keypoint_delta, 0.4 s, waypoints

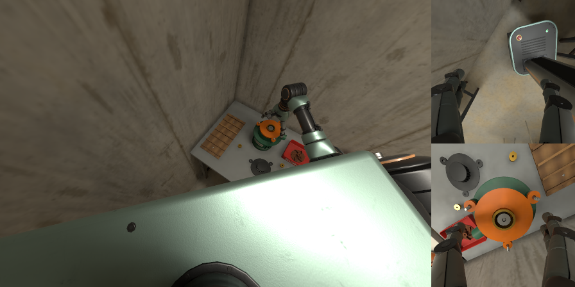R 313 663 432, 0 100 -1, -46 1 89, 126, tips 0 -75 145, 12 74 147, -12 74 147. L -272 813 -107, 0 100 0, 100 0 -4, 126, tips 0 75 146, 12 -74 147, -12 -74 147. Base. Camera 867, 0 90 44, 100 0 0

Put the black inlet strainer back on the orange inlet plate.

R467481448490501524512499480t500516500i500482500m500483500 L500500500t500500500i500500500m500500500 B500500500
